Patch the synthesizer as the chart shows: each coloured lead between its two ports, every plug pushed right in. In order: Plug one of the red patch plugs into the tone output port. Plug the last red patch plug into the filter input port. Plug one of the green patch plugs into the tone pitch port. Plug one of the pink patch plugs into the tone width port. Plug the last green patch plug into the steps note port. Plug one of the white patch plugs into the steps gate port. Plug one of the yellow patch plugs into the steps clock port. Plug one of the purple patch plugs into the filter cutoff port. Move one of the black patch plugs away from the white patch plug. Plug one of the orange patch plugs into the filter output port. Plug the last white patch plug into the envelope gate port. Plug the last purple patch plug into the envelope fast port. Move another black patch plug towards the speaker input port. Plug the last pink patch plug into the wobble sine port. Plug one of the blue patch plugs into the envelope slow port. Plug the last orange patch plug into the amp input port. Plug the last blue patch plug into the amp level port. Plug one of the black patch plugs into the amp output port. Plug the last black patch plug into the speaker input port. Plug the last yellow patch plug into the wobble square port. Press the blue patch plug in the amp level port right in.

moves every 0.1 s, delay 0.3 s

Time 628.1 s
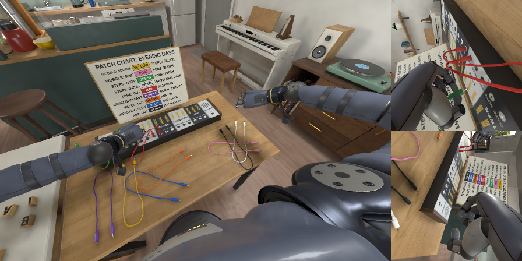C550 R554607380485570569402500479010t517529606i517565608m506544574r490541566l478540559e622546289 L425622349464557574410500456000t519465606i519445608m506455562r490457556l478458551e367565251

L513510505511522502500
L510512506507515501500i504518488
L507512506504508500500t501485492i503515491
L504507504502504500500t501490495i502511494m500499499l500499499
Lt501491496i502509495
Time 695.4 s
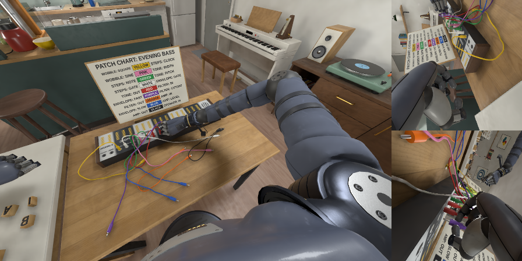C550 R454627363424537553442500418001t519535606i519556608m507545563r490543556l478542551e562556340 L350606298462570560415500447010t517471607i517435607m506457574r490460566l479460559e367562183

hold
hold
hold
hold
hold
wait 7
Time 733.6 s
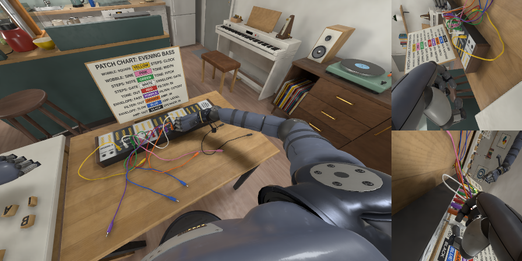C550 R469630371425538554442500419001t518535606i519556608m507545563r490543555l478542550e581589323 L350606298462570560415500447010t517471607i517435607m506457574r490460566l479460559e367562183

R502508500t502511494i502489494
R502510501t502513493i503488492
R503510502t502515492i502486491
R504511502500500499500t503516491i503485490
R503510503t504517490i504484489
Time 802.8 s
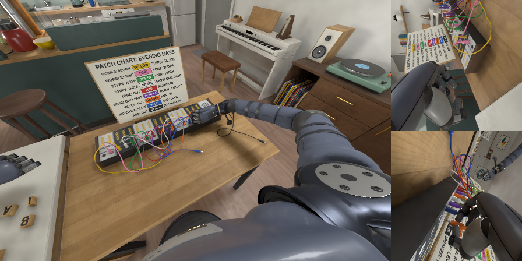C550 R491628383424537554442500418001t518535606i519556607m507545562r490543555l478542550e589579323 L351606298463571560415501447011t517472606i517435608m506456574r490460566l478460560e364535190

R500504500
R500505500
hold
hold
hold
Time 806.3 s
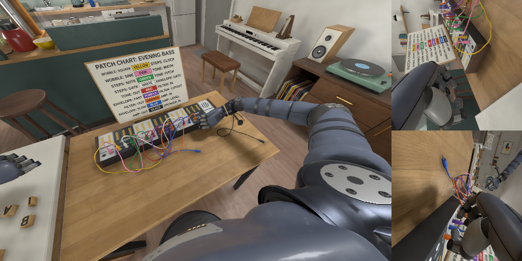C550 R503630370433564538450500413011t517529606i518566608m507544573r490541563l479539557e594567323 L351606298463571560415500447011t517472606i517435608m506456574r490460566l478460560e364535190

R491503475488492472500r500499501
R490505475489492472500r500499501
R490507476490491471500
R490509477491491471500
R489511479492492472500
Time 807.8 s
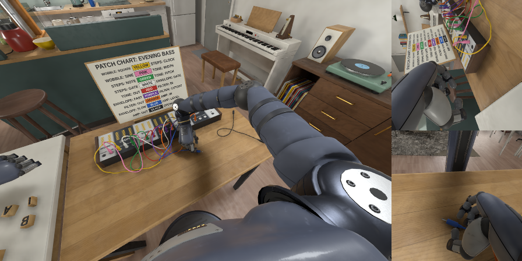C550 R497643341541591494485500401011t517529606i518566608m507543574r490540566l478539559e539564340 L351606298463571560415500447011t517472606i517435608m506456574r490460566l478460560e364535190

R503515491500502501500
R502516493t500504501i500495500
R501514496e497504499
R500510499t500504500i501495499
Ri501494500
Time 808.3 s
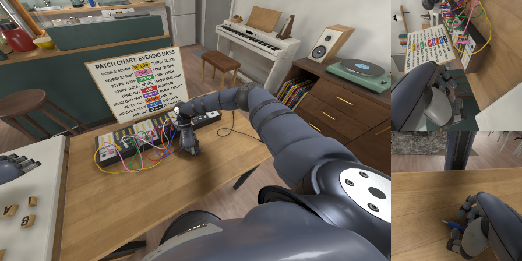C550 R498648338540591493483500401011t517529606i518565608m507543574r490540566l478539559e540567340 L351606298463571560415501447011t517472606i517435608m506456574r490460566l478460560e364535190

R500503500
Rt499502500i500495500
Rt499501499i500498499
Rt500508496i501492495m500500498r500500497l501501498
R501502500t501515492i503487491m500500497
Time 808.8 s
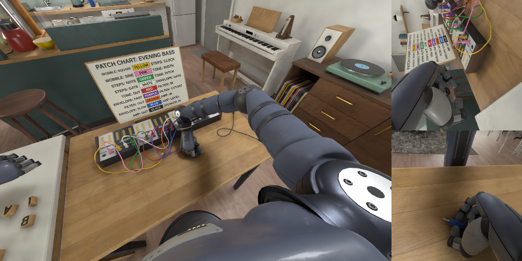C550 R497651338540592493483500401002t518533606i519557608m507543574r490540566l478539559e539567340 L351606298463571560415501447011t517472606i517435608m506456574r490460566l478460560e364535190

R501499500t501516491i503486491m500500497r500500497l501501497
R501494500t502517491i504484491m500500497r500500497
R501486500t502515492i503485492m500500497r500500497l500500498
R500480500t501510495i502489495m500500497r500500497l500500498
R499480500t500507497i501493496m500500497r500500497l500500498
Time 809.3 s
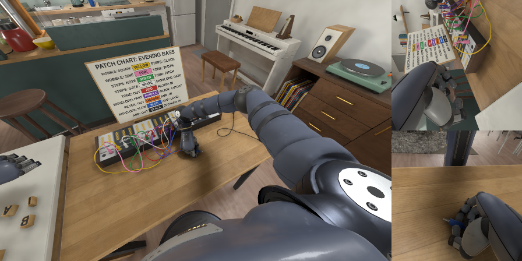C550 R498651337540592493483500401000t518535605i519556607m507543571r490540563l479540556e540566340 L351606298463571560415501447011t517472606i517435608m506456574r490460566l478460560e364535190

R500484500m500500497l500501498
R501491500m500500497r500501497l500501498
Rm500500497l500501498
hold
Rt501507496m500501498r499501499l500501499
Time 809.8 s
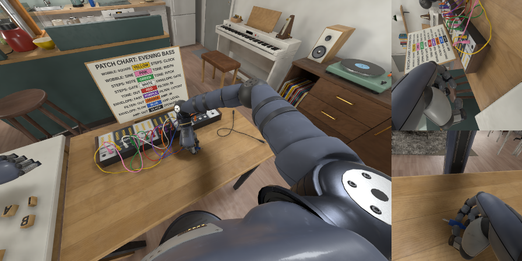C550 R498642338540592493483500401000t518535606i519556608m507543566r490540559l479540553e543561341 L351606298463571560415501447011t517472606i517435608m506456574r490460566l478460560e364535190

hold
hold
R506494502501502504500m500501500r500502499
R514487506502503510500
R522481512504505518500t502508496i502492495
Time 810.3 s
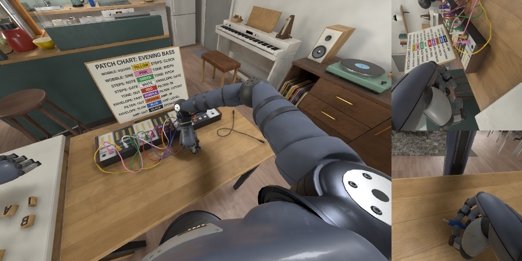C550 R498641337540592493483500401000t518535606i519556608m507544563r490542557l478542551e543561341 L351606298463571560415501447011t517472606i517435608m506456574r490460566l478460560e364535190

R526477515505507524500t502510495i502490494
R526476520506508527500t502512494i503489493
R523479523508508528500t502514493i503487492
R519482526509508528500t501516491i503486490
R515484528509508528500t501511494i502489493l500500499
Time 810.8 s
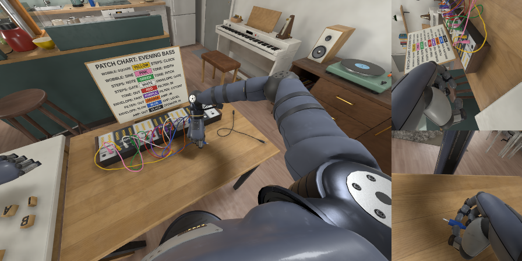C550 R506633343510599497474500403001t518535606i519555608m507545563r490543556l478542551e572554337 L351606298463571560415501447011t517472606i517435608m506456574r490460566l478460560e364535190

R511488530510508528500t501509496i502491495m500500499
R507491531511508527500t501508496i500492495
R502494531512508527500i498492495
R498498532513508527500t502510495i500490494m500500501
R494502531514508526500t502512494i501488493
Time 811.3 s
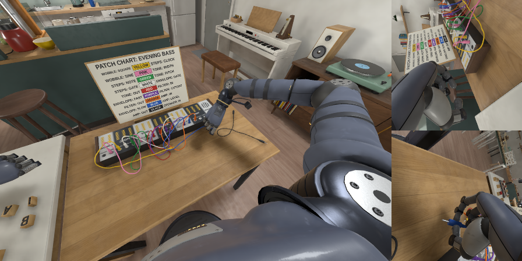C550 R513624359459589518460500409000t517535606i522556608m507545562r490543556l478542550e596557324 L351606298463571560415501447011t517472606i517435608m506456574r490460566l478460560e364535190

R489505530515508525500t503514492i502487491l501500501
R483509529514507522500t503515491i503485490
R478513527512506518500t503517490i503484489
R478513521508504511500
R482510513504502505500
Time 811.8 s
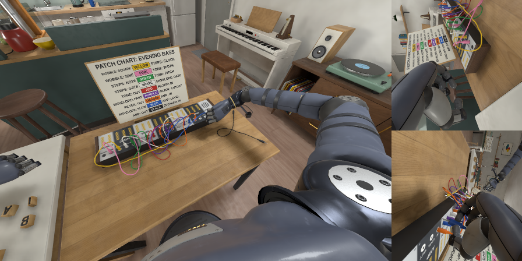C550 R508622378428553545446500416000t518535606i519556608m507545563r490543556l478542551e598568320 L351606298463571560415501447011t517472606i517435608m506456574r490460566l478460560e364535190

R490505506501501502500t502515492i503485491e490503506
Rt501510495i502489494m500500499l500500499e497499502
Rt501506497i501493496r500500499
R500501499500500500500
Ri500492495
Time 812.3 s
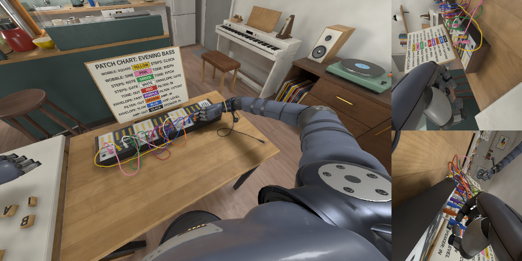C550 R500627386424538554442500418000t518536606i519556608m507545563r490544556l478542551e591574323 L351606298463571560415501447011t517472606i517435608m506456574r490460566l478460560e364535190

Rl500500501
hold
hold
hold
hold
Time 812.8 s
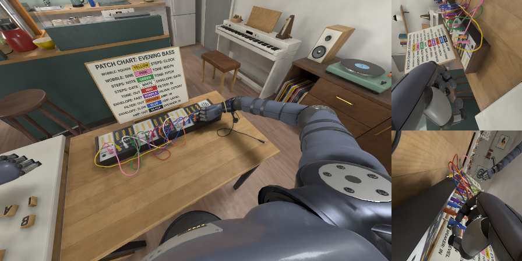C550 R500627386424537554442500418001t518535606i519556608m507545562r490543555l478542550e591575323 L351606298463571560415501447011t517472606i517435608m506456574r490460566l478460560e364535190

R499499501
R498500501
R498501501499500501500
R499503501
R500503501500500500500
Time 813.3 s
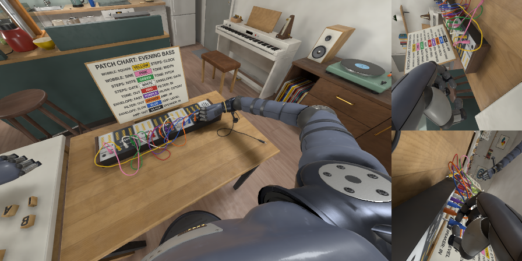C550 R499627386424537554442500418001t518535606i519556608m507545562r490543555l478542551e590575324 L351606298463571560415501447011t517472606i517435608m506456574r490460566l478460560e364535190

R500503500
R500504500
R500505500
hold
hold
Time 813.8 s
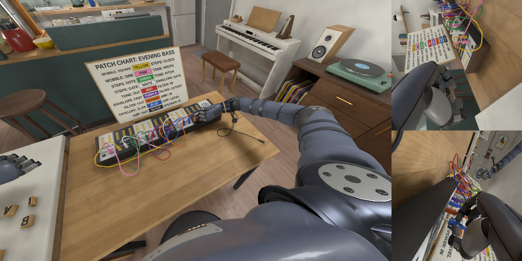C550 R499629387424537553442499418001t518535606i519556608m507545562r490543555l478542551e589576324 L351606298463571560415501447011t517472606i517435608m506456574r490460566l478460560e364535190

R501501500
hold
hold
hold
hold
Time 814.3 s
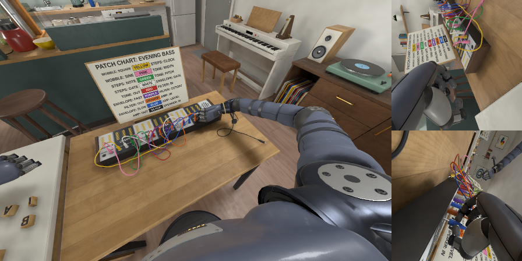C550 R499630387424537553442499418001t518535606i519556608m507545562r490543555l478542551e589576324 L351606298463571560415501447011t517472606i517435608m506456574r490460566l478460560e364535190

R504503499
R507505498t502508496m500500501r500500501
R506508499t502510495i502490494
R504510501t502512494i502488492
R504511503t503513493i502485490
R505510504t503514492i501483487
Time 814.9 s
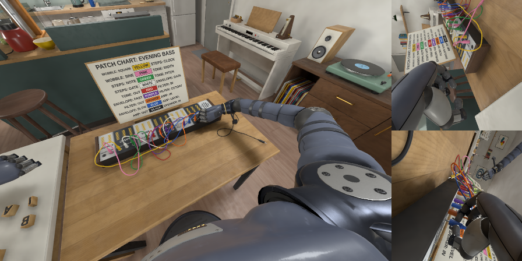C550 R501630386424537553442499418001t518535606i519556608m507545562r490543556l478542551e590577323 L351606298463571560415501447011t517472606i517435608m506456574r490460566l478460560e364535190

R505508504t504516491i503482487
R505508504i504482487
R504508504
R503508504
R504508502
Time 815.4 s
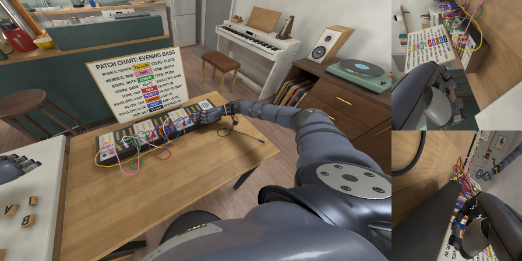C550 R501633387424537553443499418000t518536606i518557609m507545563r490543556l478542551e589578324 L351606298463571560415501447011t517472606i517435608m506456574r490460566l478460560e364535191

R504509501
R504509502
R505509502
hold
hold
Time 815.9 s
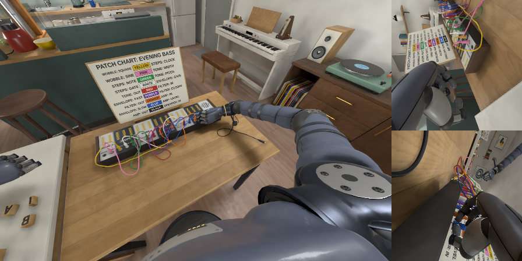C550 R501634387424537553442499418000t518536606i518557609m507545563r490543556l478542551e588579324 L351606298463571560415501447011t517472606i517435608m506456574r490460566l478460560e364535191

hold
hold
hold
R502504501t502508496i502490494
R500500500t500501500i500499500
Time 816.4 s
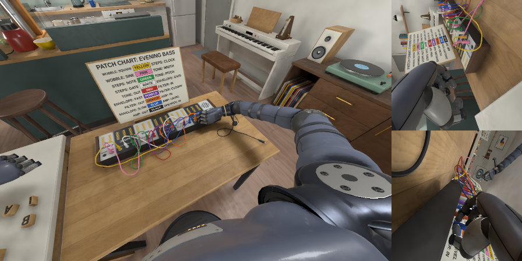C550 R501634387424537553442499418000t518536606i518557609m507545563r490543556l478542551e588579324 L351606298463571560415501447011t517472606i517435608m506456574r490460566l478460560e364535191

R500499500t500498500i500501500
R500499500t500497501i500503500
R499496500t500496500i500504499
R497493500i499504500
R497491500i499504500 L500500499
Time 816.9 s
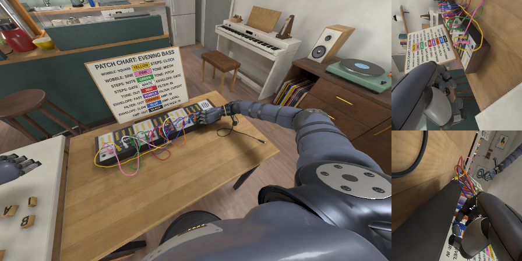C550 R500633386424538553442499418003t518535606i518559609m507545563r490543556l478542551e589578323 L351606298463571560415500447011t517472606i517435608m506456574r490460566l478460560e364535190

R498490500501499500500t500499500m500499505r500500503l500500503
R498490501i500501499m500498507r500498506l501498505 L500500500
R498491500t500499500m499498508r500496505l501498506
R499495500m499500506r500498505l501499503
R501498500i500499500r500499504l500500502
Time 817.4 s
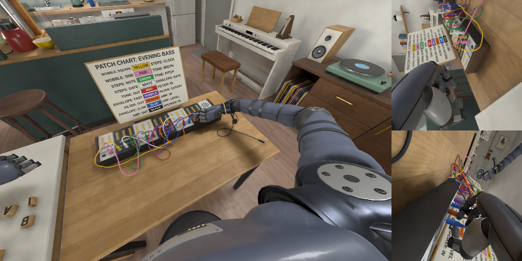C550 R499629387424537553443500418007t518532606i518564608m507544567r490543559l478541554e590576324 L351606298463571560415500447011t517472606i517435608m506456574r490460566l478460560e364535190

R501500500m500500502l500500502
Rt500504500i501496500m500500502r500500502l501499503
Rt500505500i501495500l501499502
Ri501495500r500500501
Ri500495500
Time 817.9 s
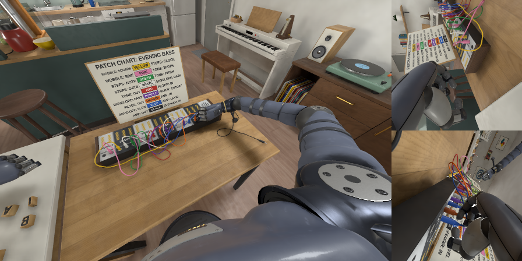C550 R499627387424537553443500418006t518532606i518563608m506543573r490540565l478540559e590575324 L350606298463571560415501447011t517472606i517435608m506456574r490460566l478460560e364535190

Ri500495500
Rt499501500i500495500
Rt500502500i501495499
Rt500501499i501497498
Rt501510494i502489493m500500497r500500497l500500498
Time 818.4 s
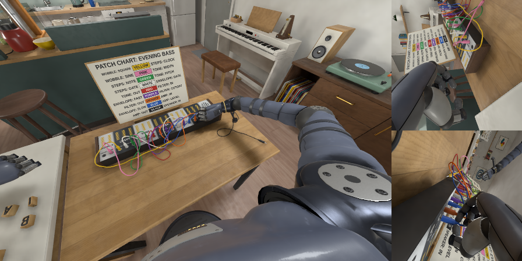C550 R499627387424537553443500418000t518536606i519556609m506543574r490540566l479539560e590575324 L350606298463571560415501447011t517472606i517435608m506456574r490460566l478460560e364535190

Rt502517490i503484489
Rt503518489i503482488m500500497r500500497l501500497
Rm500500497r500500497
Rt502514492i503484489m500500497r500500497l501501497
Rt502512494i503487492m500500497r500500497
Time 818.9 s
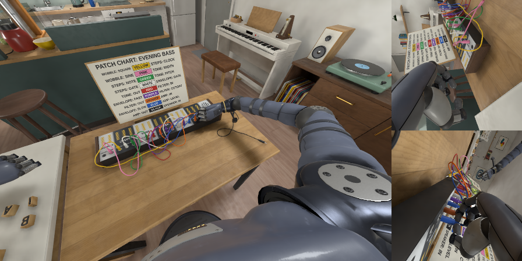C550 R499627387424537553443500418000t517538605i520554608m506543571r490540563l479539558e590576324 L351606298463571560415501447011t517472606i517435608m506456574r490460566l478460560e364535190

Rm500500497r500500497l500500498
Rm500500497r500500497l500500498
Ri503486491m500500497l500500498
R501503501
R501506501t502514492i503485490m500501498r499501499l500501498
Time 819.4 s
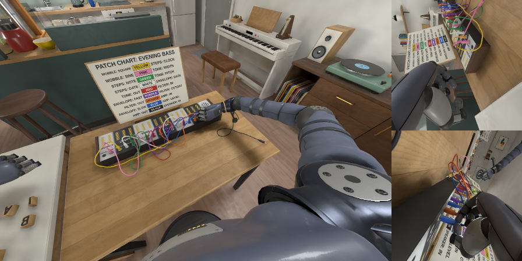C550 R499627387424537553443500418000t517538605i519553608m506544567r491540559l479540554e590575324 L351606298463571560415501447011t517472606i517435608m506456574r490460566l478460560e364535190

R501509501t503516491i504483488m500501498 L501500501
R502512502t504517490i504482487r500501499
R503514502m500501499r500501499l500501499
R503515502 L500500502
R503512502r500502499
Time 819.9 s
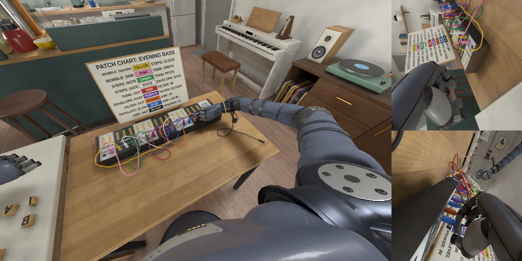C550 R499628388423536553443500418000t515539605i519554608m506545563r490541557l479541551e589577325 L351606298463570560415501447011t517472606i517435608m506456574r490460566l478460560e364535191

R504512501
R503513502
R503513503
R502514503
R501514502
hold
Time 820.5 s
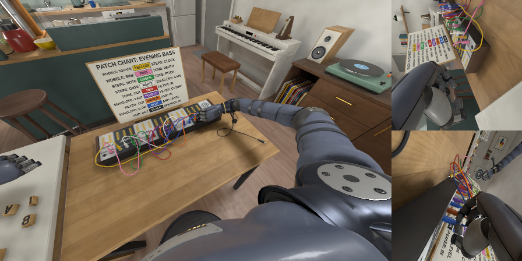C550 R499629388423536553443499418000t515539604i519554608m506545563r490543556l478542551e588577325 L351606299463570560415501447011t517472606i517435608m506456574r490460566l478460560e364535191

R502514501
R503514501
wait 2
R501507500t504514492i503485489m500500501r499500501l500500501
R500501499t503505497i501495495m500498503r499500503l501498502
R499500499500500499500t502494501i499507499m500499506r500498508l501498505
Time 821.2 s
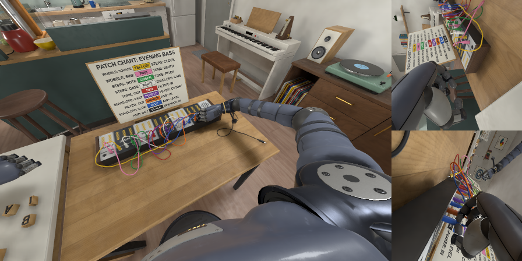C550 R499629388423536553443499418000t515539604i519554608m506545563r490543556l478542551e588577325 L351606299463570560415501447011t517472606i517435608m506456574r490460566l478460560e364535191

R500500499t501491502i498511500m500499506r500499506l501498507
R502499497t501490503i498512501r500499503l500499506
R505497495t500494501i499507501m500500502r500500502
R512496491501500500500t500498500i500501500m500500505r500500502
R519495489502499499500r500500502
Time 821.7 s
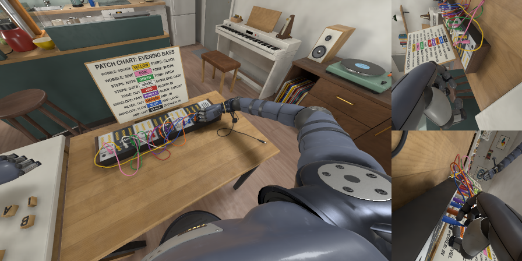C550 R500629386424538553443500418008t517530606i518564608m506544569r490541563l479539558e590576323 L351606298463571560415501447011t517472606i517435608m506456574r490460566l478460560e364535190

R522493489506495495500
R522492491510491491500r500499501
R520494497514488486500
R520497503517486483500
R522499509517486481500e500482505
